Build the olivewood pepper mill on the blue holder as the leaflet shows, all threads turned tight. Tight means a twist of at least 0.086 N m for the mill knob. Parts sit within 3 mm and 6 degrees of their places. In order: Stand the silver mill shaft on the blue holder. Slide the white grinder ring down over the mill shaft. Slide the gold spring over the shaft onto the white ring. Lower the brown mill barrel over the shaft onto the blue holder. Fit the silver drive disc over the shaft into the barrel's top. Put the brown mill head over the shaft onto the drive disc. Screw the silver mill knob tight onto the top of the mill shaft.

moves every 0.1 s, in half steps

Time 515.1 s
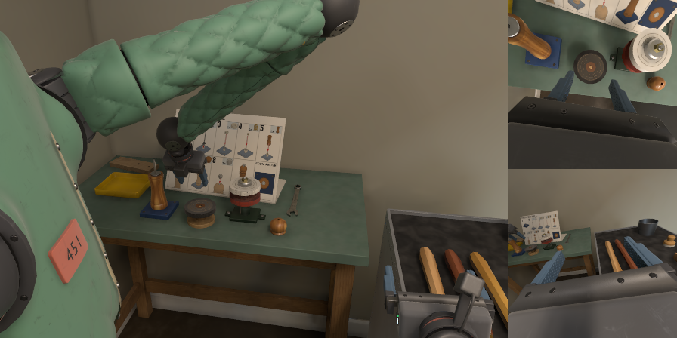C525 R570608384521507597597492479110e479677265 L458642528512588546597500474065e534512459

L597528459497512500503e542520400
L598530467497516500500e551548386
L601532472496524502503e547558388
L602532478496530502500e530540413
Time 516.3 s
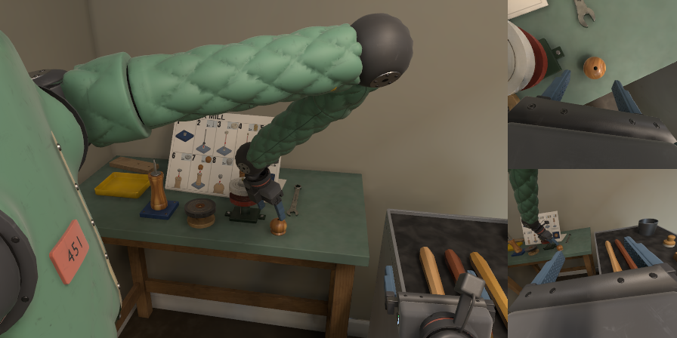C525 R570608383521507597597492479110e479678265 L515662519528593525566500425077e548527426

hold
hold
hold
hold
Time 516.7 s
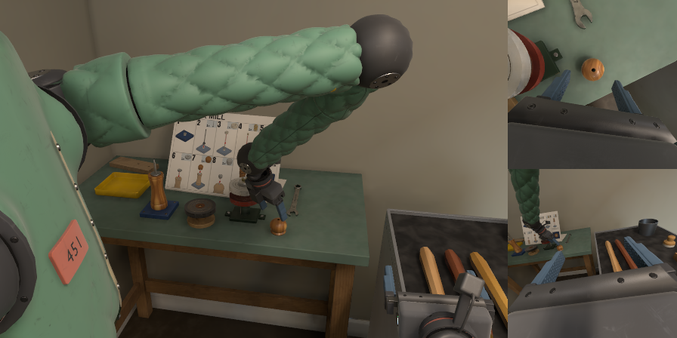C525 R570608383521507597597491479110e479678265 L515662519528593525566500425077e548528426

hold
hold
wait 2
L499506502
L503518503500502500492
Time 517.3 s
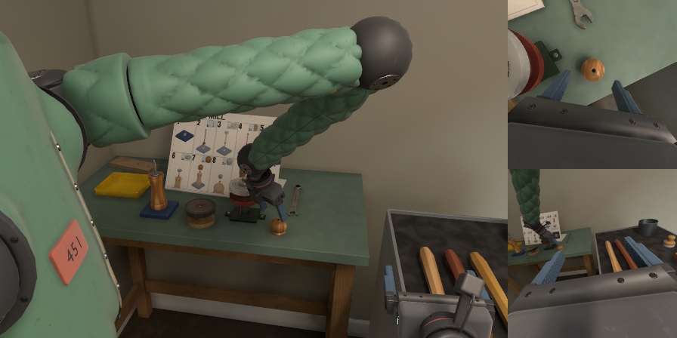C525 R570608383521507597597491479110e479678265 L515664520528593525566500425077e548528426

L508532506e504530508
L511540509500500500491e503536513
L512544510
L511542509e505558497
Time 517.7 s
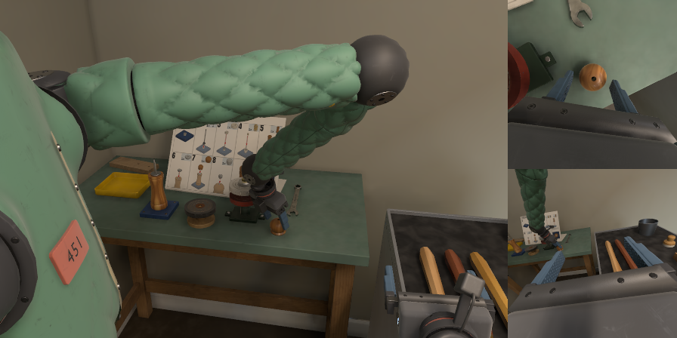C525 R570608383521507597597492479110e479678265 L518673522528593524565500424068e549536428

L509532508e506562487
L505520504e507548480
L503508500e503530487
L498500499
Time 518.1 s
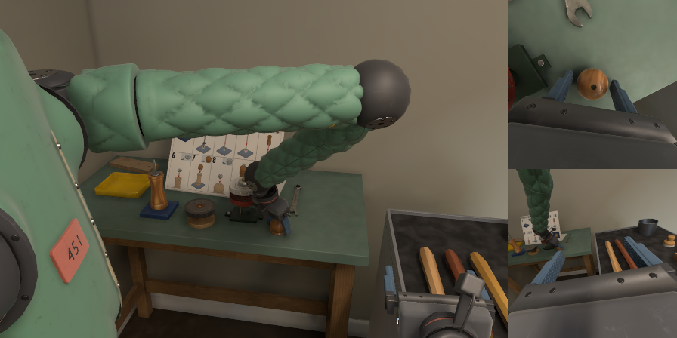C525 R570608383521507597597491479110e479677265 L520677523528593524565500424068e550545425

hold
L498496499500500500476
L498498499
hold
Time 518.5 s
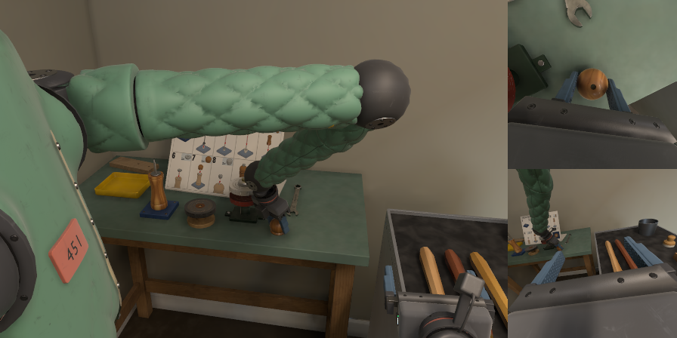C525 R570608383521507597597491479110e479677265 L520677523528593524565500424051e550545425

hold
hold
L498498499500500500492
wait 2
L498480499
L495462496
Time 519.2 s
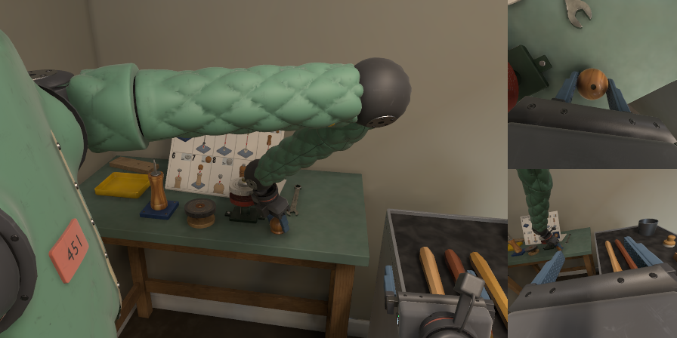C525 R570608384521507597597492479110e479677265 L520675523528593524565500424051e550544425

L486454488e500468487
L474458478e499472489
L455464463e501480480
L442466454e502488476
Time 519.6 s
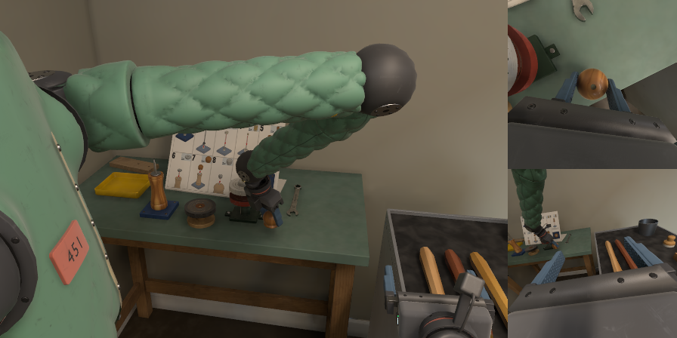C525 R570608383521507597597491479110e479678265 L513667517528593524565500424051e550538422

L427464463500498500500e501488490
L416460479500494500500e498490509
L414456509500484500500e492480538
L411452535500476500500e488470558
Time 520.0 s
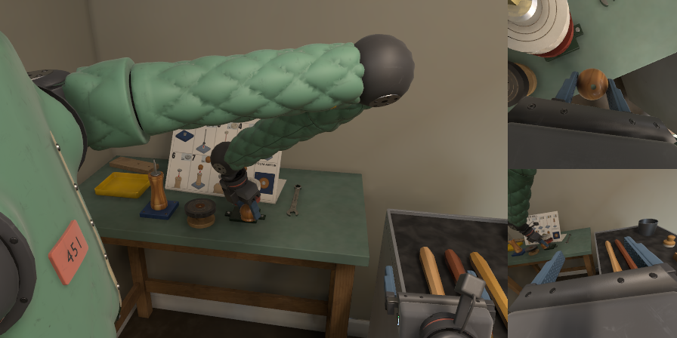C525 R570608383521507597597492479110e479677265 L495658516526593527572500430051e549535424

L412452546498474499500e485472568
L409452549500474500500e481468573
L410448552500476500500
L411448551500476500500
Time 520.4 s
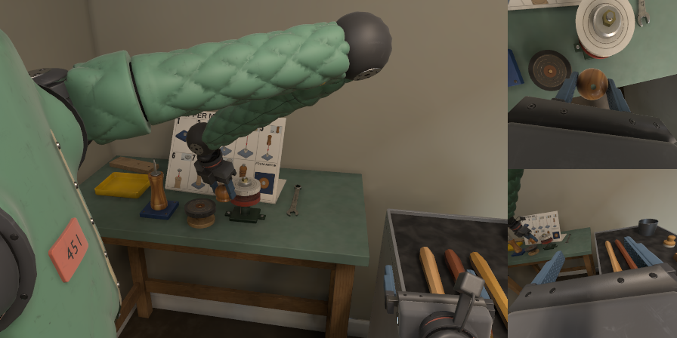C525 R570608384521507597597491479110e479677265 L476648527521593531583499445051e545528442

L412450549500476500500e473472566
L413450548502476501500e469466565
L413448548502476501500e469466562
L411448548500476500500e469468562
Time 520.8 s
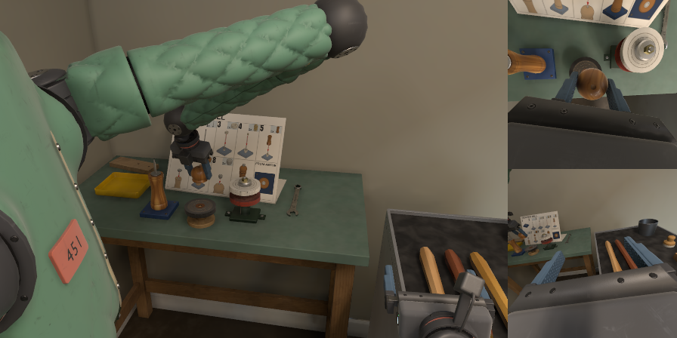C525 R570608384521507597597491479110e479678265 L457637538515593534592500461051e537521458

L415450546500474500500e464468559
L415448546500474500500e462468555
L417448543502474501500e462470549
L413452542502472501500
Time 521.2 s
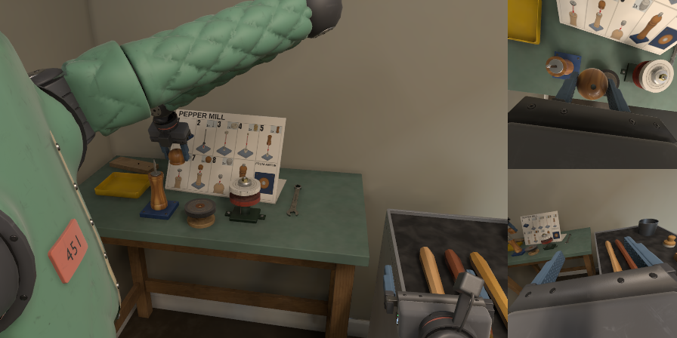C525 R570608384521507597597491479110e479678265 L439627548508593536598500479051e528513472

L411472538502472501500
L412494531500474500500e464510559
L430506522500480500500e470512548
L450504513500486500500e480510530
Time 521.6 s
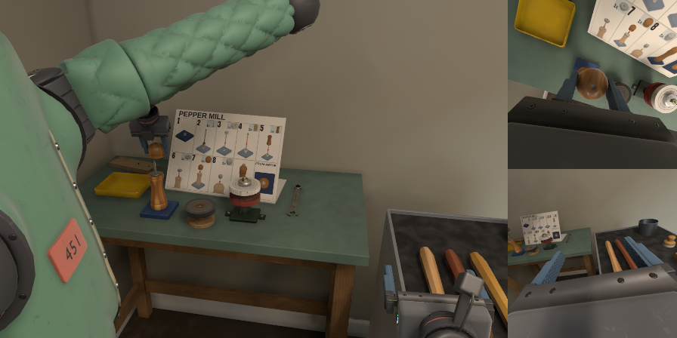C525 R570608384521507597597491479110e479677264 L424626554502593537600499495051e519513486

L475500502e494508510
L493496496e504506498
L498496496502500501500e508504494
hold
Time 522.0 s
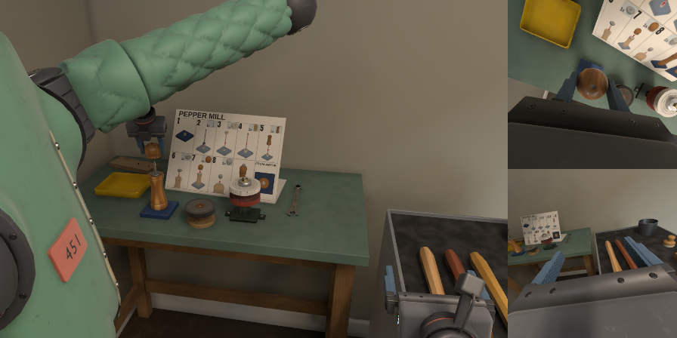C525 R570608383521507597597492479110e479677264 L421627555500593537600500498051e517514488

hold
L498506499
L500516497
L498522496
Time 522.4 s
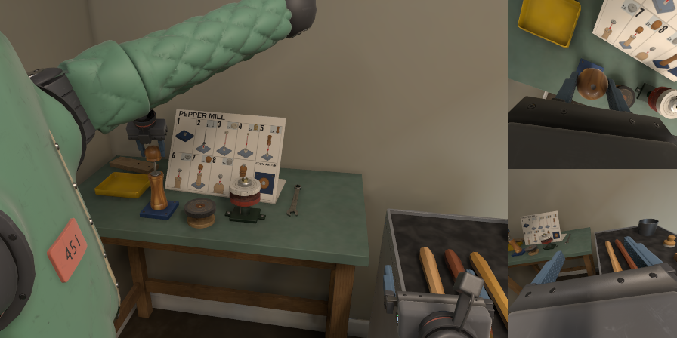C525 R570608384521507597597491479110e479677264 L421629555500593537600500498051e517515488

L498524496
L500530497
L498534499e502524507
L497532497
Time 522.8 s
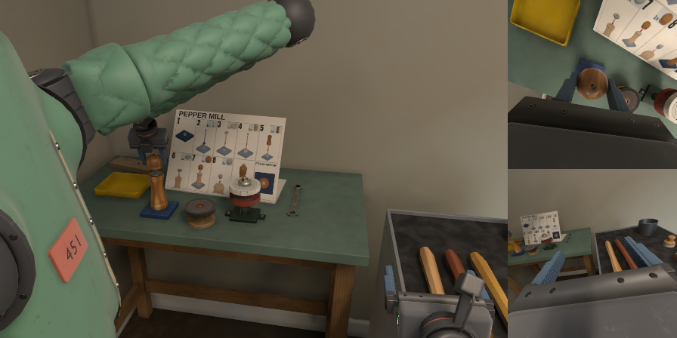C525 R570608383521507597597492479110e479677264 L421636555500593537600500498051e517521490

L497526497
L498522496
L500518497
L500508497
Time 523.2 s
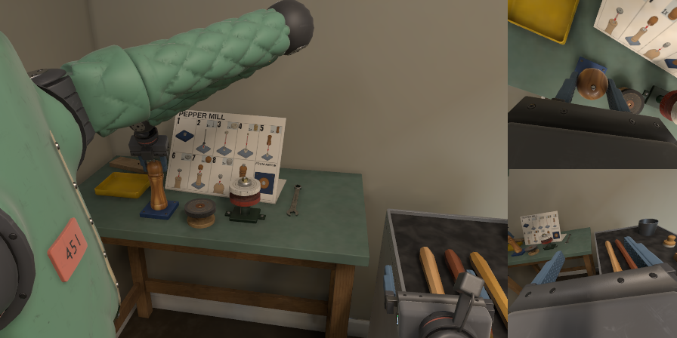C525 R570608384521507597597491479110e479677264 L421642555501593537600500498051e517525492

hold
hold
hold
L497498497500500500519
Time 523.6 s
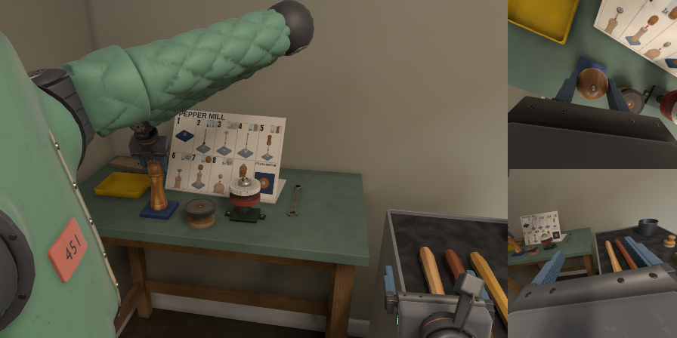C525 R570608383521507597597491479110e479677264 L421642555500593537600500498051e517525492

hold
hold
hold
L500494497
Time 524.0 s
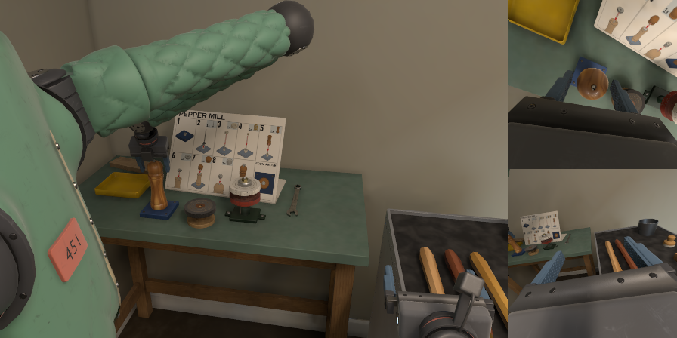C525 R570608384521507597597491479110e479677264 L421643555500593537600500498070e517526492

L500480497
L497460497e503470487
L491438498e500454484
L483426499501498498497e496452486
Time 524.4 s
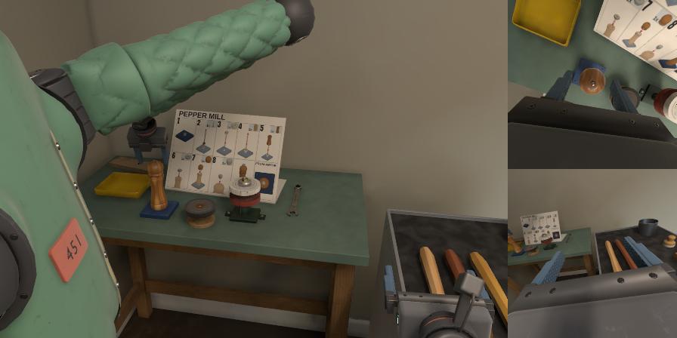C525 R570608384521507597597492479110e479677264 L420633555500593537600500498070e517520490

L466434500501494498500e488464498
L446454502503490500500e484482513
L421482507504482501494e471504535
L401504509507476501492e459522552
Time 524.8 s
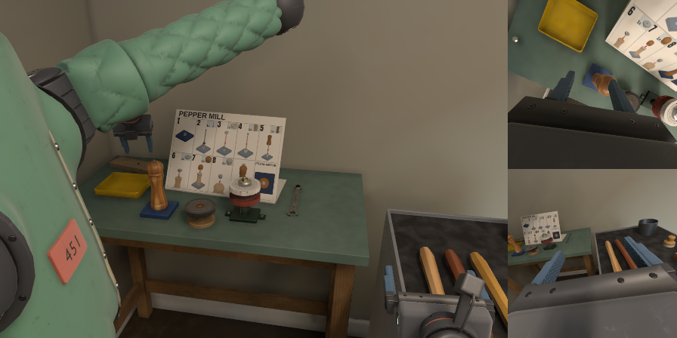C525 R570608383521507597597491479110e479677265 L407626556497592539600500509059e511515495

L396520509507476501500e453534560
L396528507507476501496e446538562
L401534506506474502500e444538558
L406538507506472502495
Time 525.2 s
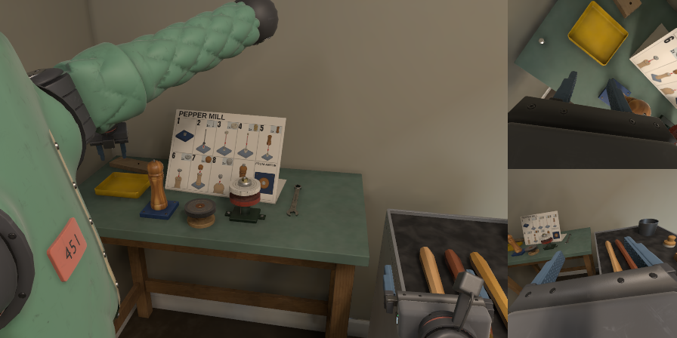C525 R570608384521507597597491479110e479677264 L385634559488590542596500528050e499522509

L413544508509470502500
L416552510510468503496e454544543
L414558509509464505500e447544542
L414564512507464504495e448544540
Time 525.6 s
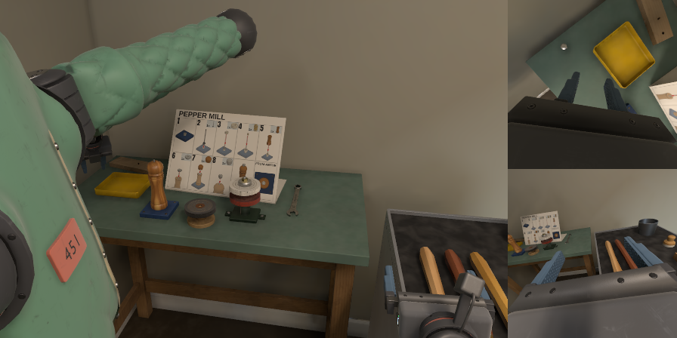C525 R570608383521507597597492479110e479677264 L366646561475587543586500551041e486532520

L414566512508466506500e445548538
L417564509508466506497e442542535
L420560509506466505500e442542532
L428554508506470505500e446538528
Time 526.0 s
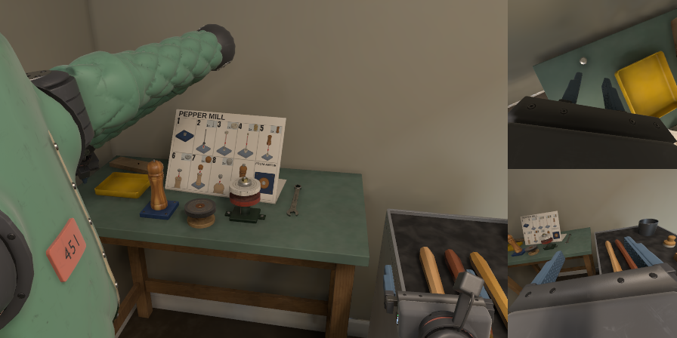C525 R570608384521507597597491479110e479678264 L350659564463584540573500569038e472541528

L445542504505478504500e456524521
L462528502503484503500e467516514
L480510499e488508505
L494500498500498503497e500502500
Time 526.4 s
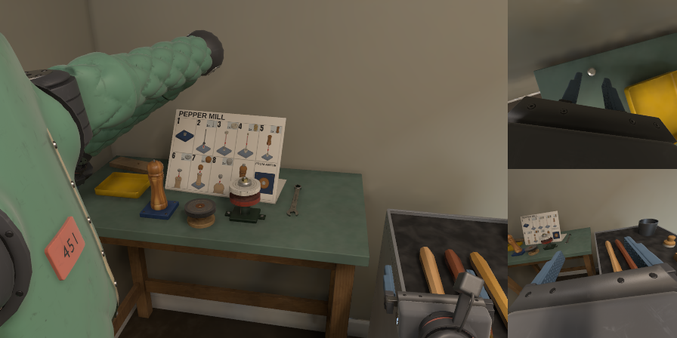C525 R570608384521507597597491479110e479677264 L342666565457582537564499577038e465545532

L500496497500500503497e504500498
L501496498500500500500e504500498
Le497502500
hold
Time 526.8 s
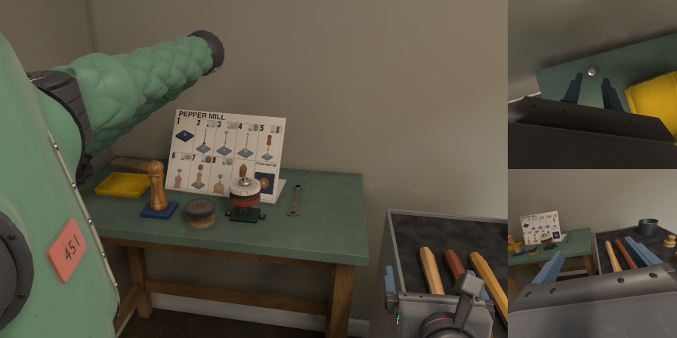C525 R570608384521507597597492479110e479678264 L342666565456582536564500577035e465545532

hold
hold
hold
hold
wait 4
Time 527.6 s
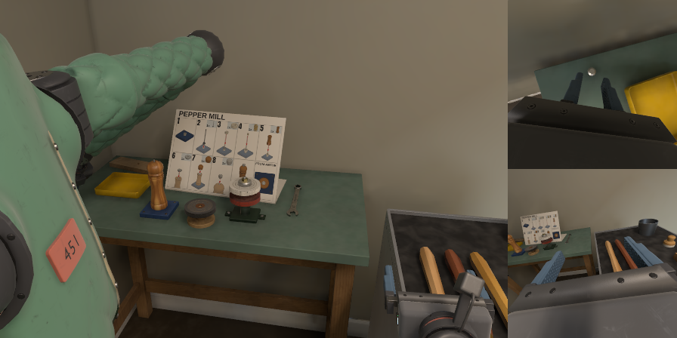C525 R570608384521507597597491479110e479678264 L342666565456582536564500577035e465545532

L493508502
L486520507500500500496
L477534512
L472542518
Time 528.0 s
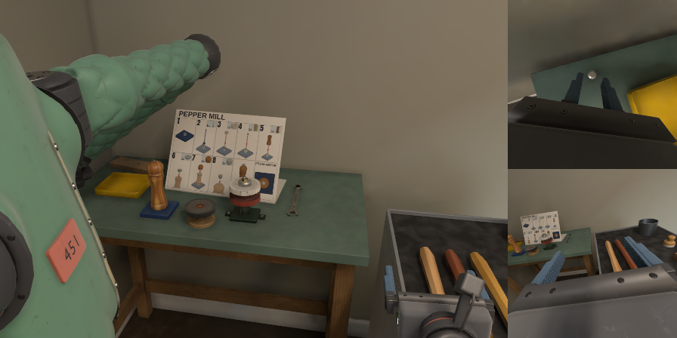C525 R570608384521507597597492479110e479678264 L339671567456582536564500577031e461549533

L476538516e464524512
L483526512
L492510504
hold
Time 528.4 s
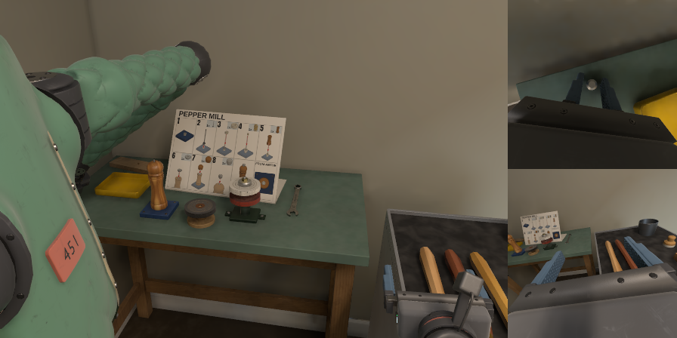C525 R570608384521507597597491479110e480678264 L336678570456582536564500577031e456553535

hold
L500496497500500500480
L498498499
hold
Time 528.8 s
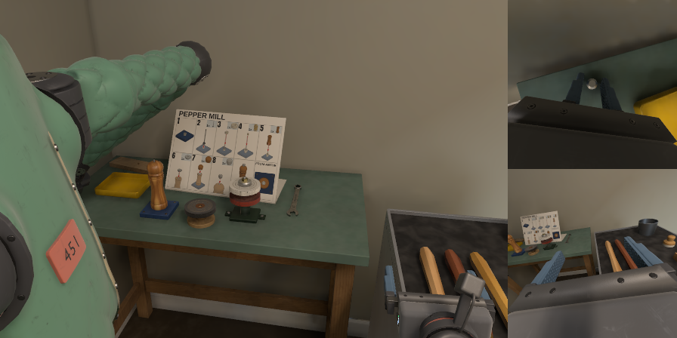C525 R570608383521507597597492479110e480678264 L336677570456582536564500577028e456553535

hold
hold
hold
L498496499501500498492
hold
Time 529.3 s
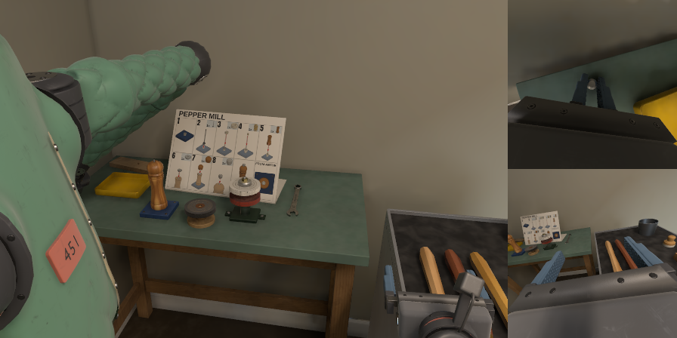C525 R570608384521507597597491479110e480678264 L336677570456582536564500577018e455553535

hold
L498498496
hold
hold
hold
